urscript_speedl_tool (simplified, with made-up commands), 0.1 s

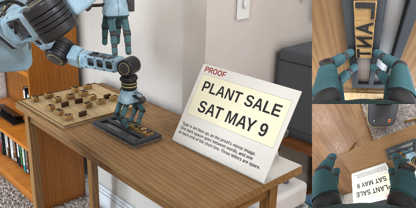R -111 310 1335, 0 100 0, -30 0 95, 112, tips 19 -66 131, 19 66 131, -19 66 131, -19 -66 131. L -102 700 1733, -1 100 4, -77 2 -64, 38, tips 18 26 131, 19 -28 131, -19 -21 130, -19 21 130. Base. Camera 736, 0 34 94, 100 0 0

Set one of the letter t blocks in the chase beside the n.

right: speedl(in_tool([0.000, 0.000, 0.000, 0.00, 0.00, 0.00]), a=5)
right: rq_move(0)
right: set_thumb([0.000, 0.000, 0.000])
right: set_index([0.000, 0.000, 0.000])
right: set_middle([0.000, 0.000, 0.000])
right: set_ring([0.000, 0.000, 0.000])
left: speedl(in_tool([-0.008, 0.005, -0.048, 0.00, 0.00, 0.00]), a=5)
left: rq_move(147)
left: set_thumb([0.000, 0.000, 0.000])
left: set_index([0.000, 0.010, 0.000])
left: set_middle([0.000, 0.000, 0.000])
left: set_ring([0.000, 0.000, 0.000])
set_base([0.000, 0.000, 0.00])
